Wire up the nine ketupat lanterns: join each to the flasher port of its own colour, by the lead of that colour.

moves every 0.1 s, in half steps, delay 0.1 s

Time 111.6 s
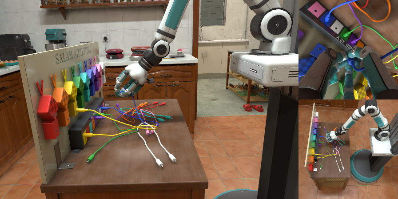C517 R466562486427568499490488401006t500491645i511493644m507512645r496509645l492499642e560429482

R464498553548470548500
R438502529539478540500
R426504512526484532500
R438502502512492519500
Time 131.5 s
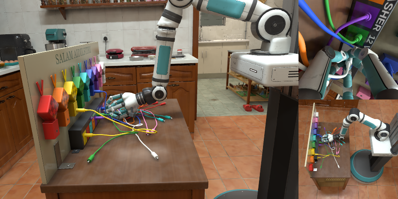C517 R449587498406533501474424559006t500490642i511494646m507511642r492507645l491496642e533467493

R491496499500498506500t500518487i467513470m485478480r522473470l526510478
R491496499500498506500t500519486i465514468m484477478r523471468l527510476
R492498500500500506500
R492498502500500506500
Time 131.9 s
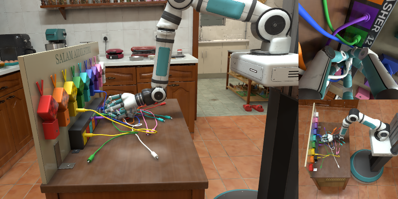C517 R448586497405530500476423559006t500490642i510494646m507511642r492507645l492496642e532469493

R492500500
R492500500
R492500500
R488500502t500520484i464515465m484475476r524471465l529511473
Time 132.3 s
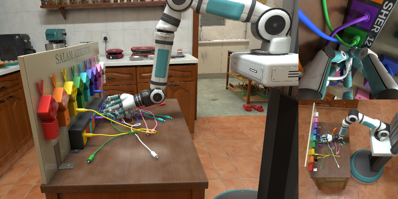C517 R446586497404527500478422559006t500490642i510494646m507511642r492506645l492496642e532471493

R486502502t500523481i461516459m482473472r526468460l532512468
R486502502t500524480i460516457m481471470r527467458l533513466
hold
R488502502
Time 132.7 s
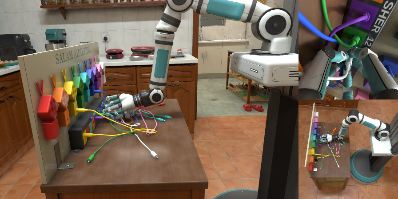C517 R445586497404527500478422559006t500490642i510494645m507511641r492506645l492496642e531471492

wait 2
R494500500t500522483i462515462m482473473r525469462l531512470
R498500501t500511493i477511480m489483488r516482481l518507486
R500500500t500495501i500503496m501499501r502502497l497500500
Rt500488504i510499501m506506505r495511501l488497504
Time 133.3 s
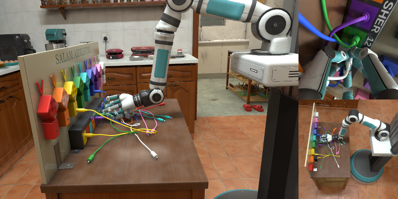C517 R445586497404527500478422559006t500490642i510494646m507511642r492507645l492496642e532471492

R504500501501500498500t500487504i511499501m507507505r494512501l486497504
R511498501500500494500t500489505i511499502m507507505r494512503l487497505
R518500499500502494500t500492503i509499502m503503502r497505502l489497504
R518500499500502494500i507499502m500501500r500501501
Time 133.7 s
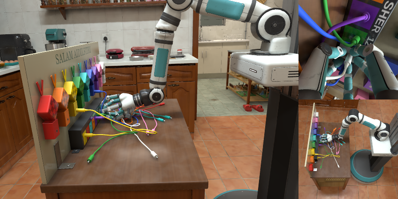C517 R445586497404529500476422558027t500478646i519494646m513518647r487518646l480494646e532470492

R513500500m499499499r501498500
Rt500499500i503499501
R506502500l499498500
Rt500501500i501499501
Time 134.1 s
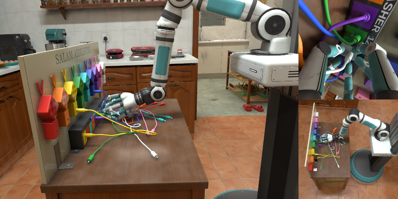C517 R447586497405532501474423558031t500474648i524493647m513518647r487518647l475493648e533468492

Rt500503499i499499500m499499500r501498500l503499499
R504500501t500507499i495501500m497496500r503496500l507501499
R504498501t500507499i494501499r503496500
Rt500506500i495501500m497496500r503496500l505501500
Rt500505500i495501500m497496500r503495500l505501500
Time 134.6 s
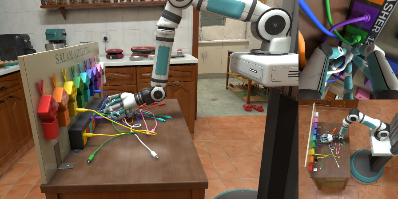C517 R448586497405532501474423558022t500480647i520494647m511515647r489515647l481495647e533468492

R500498500t500505500i496501500m497496500r503495500l505501500
R498498501t500506500i495501500m497496500r504495500l505501500
Rt500505500i495501500m499499500r504495500l505501500
Rt500500499i495501500r504495499l505502500
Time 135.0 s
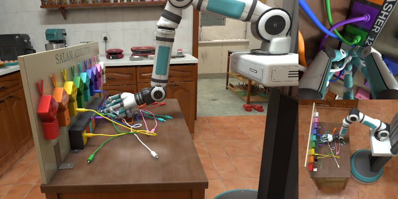C517 R448586497405532501474423559011t500486647i515495647m508512647r492510647l486496647e533468492

Ri500500499m500500499r501499499l506502500
R498498501t500504498i497501498m498497498r503496497l503501498
Rt500518491i479507486m487482487r514481485l520507485
Rt500529481i464512471m478470471r523468468l535512468
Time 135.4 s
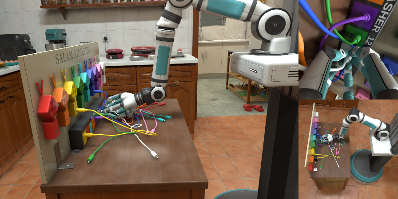C517 R448586497405532501474423559011t500486647i514495647m509512647r493509648l489496648e533468492

Rt500535471i457514456m474463456r528462452l542514454
hold
Rm475464457
R498500501
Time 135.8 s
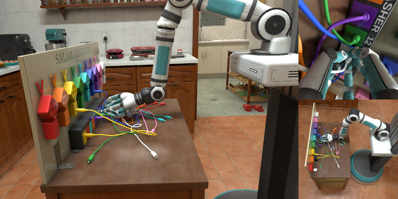C517 R447586497405532501475423559006t500489646i512496646m507510646r494508647l491497646e533468492

R492500500l540514456
R487500500
R484500501
R479500500
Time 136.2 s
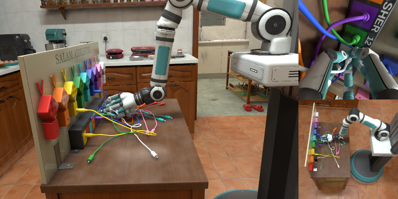C517 R447586497405532501475423559005t500489646i512496646m507510646r494508647l491497646e533468492

R477500501
R475500501
R475498501
R475498499
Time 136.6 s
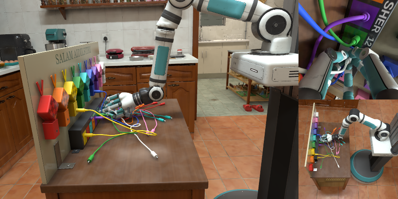C517 R446586497405532501475423559005t500489646i511496646m506510646r494508647l491497646e532468492

hold
hold
R487500500t500531474i461514461m476466461r526465456l538513459
R498500501t500518485i474509478m485477478r517477475l525509477
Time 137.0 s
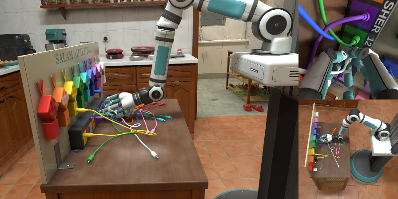C517 R446586497405532501475423559005t500489646i511495646m506510646r494508647l491496646e532469492

R504498499t500497497i498501495m499498495r501499494l500501495
R506496500t500487501i511497501m508509501r492511500l486496501
R508496500t500486502i513497502m509511502r491513501l485496502
Rt500487502i513497503m509511503r491513502l485496502
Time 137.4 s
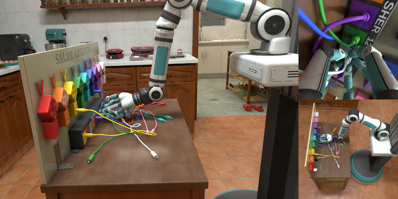C517 R446586497405532501475423559017t500482645i516494645m509514645r491512645l485495645e532468492

Rt500493501i510497502m504505501r496506501l493498501
Ri507498501m501501500r499501500l499500500
Rm499499500r501499500
hold
R504498501t500501500
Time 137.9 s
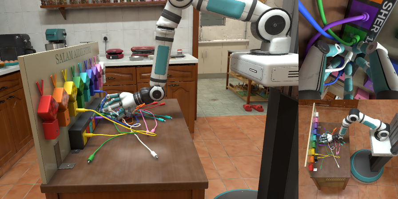C517 R446586497405532501474423559036t500472647i526492646m515521647r485520646l476492646e533468492

R508496500499500498500i502499501
R516492499499500496500t500502500i501499501
R529486499499500496500
R546478501501500491500t500502500i499500501
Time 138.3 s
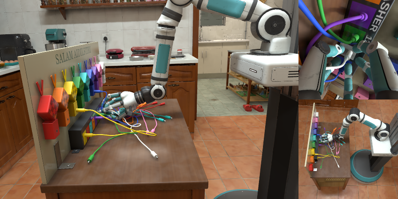C517 R449585497406534501473424559034t500474647i527491647m514520647r485520646l476493646e533466492

R565464501504500486500i498501500
R575448504509500483500i497501500
R572436509516496476500i497501499
R562426519525494472500
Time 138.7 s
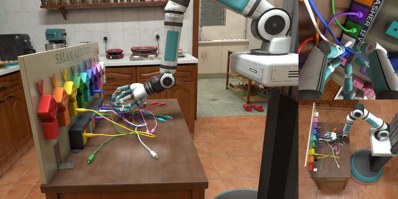C517 R463577497410544502464425555033t500475647i525492647m514520647r485520646l477493646e540453491

R552422532532492467500
R542430550535490462500
R535444573537490457500
R528462586533490457500
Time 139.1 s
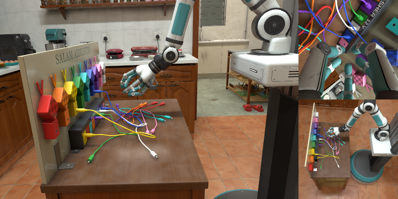C517 R474562506424564510442426534033t500476647i523492647m514520647r486520646l477493646e559431490

R521480582522492462500
R514492575517496466500
R513498578514496464500
R515504596512492457500
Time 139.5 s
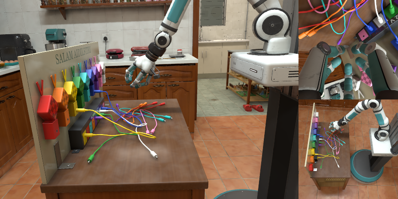C517 R478560523443580518422441519033t500476647i523492647m514520647r486520646l477493646e568425492

R518514614510488449500
R518526614503484447500
R515536596498482446500
R512552565493480450500
